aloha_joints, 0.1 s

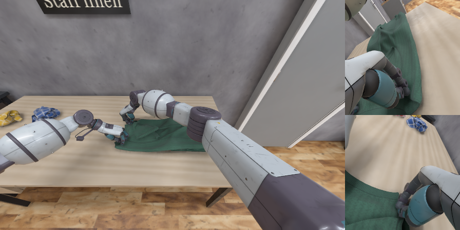R joints 92 -7 -83 45 85 -52 -30, 793 313 821, -2 -6 -100, 24 97 -6, 0, tips 22 57 150, 32 66 154, 6 61 152. L joints 59 65 -52 98 105 -58 -64, 620 329 822, 1 -7 -100, -21 98 -7, 0, tips 20 -67 146, 32 -61 151, 6 -66 153. Torso joints 482. Base. Head 0 43. Camera 198 0 1451, 73 0 -68, 0 -100 0
[1.032, 1.129, -0.901, 1.707, 1.831, -1.020, -1.113, 0.00, 0.020, -0.067, 0.146, 0.032, -0.061, 0.151, 0.006, -0.066, 0.153, 1.601, -0.123, -1.447, 0.792, 1.484, -0.914, -0.524, 0.00, 0.022, 0.057, 0.150, 0.032, 0.066, 0.154, 0.006, 0.061, 0.152, 0.482, 0.000, 0.000, 0.000, 0.000, 0.751]

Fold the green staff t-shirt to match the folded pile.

[1.029, 1.132, -0.900, 1.705, 1.835, -1.020, -1.119, 0.01, 0.021, -0.046, 0.153, 0.031, -0.070, 0.154, 0.006, -0.071, 0.154, 1.600, -0.135, -1.445, 0.775, 1.485, -0.914, -0.532, 0.01, 0.022, 0.047, 0.153, 0.030, 0.070, 0.155, 0.005, 0.070, 0.155, 0.482, 0.000, 0.000, 0.000, 0.000, 0.749]
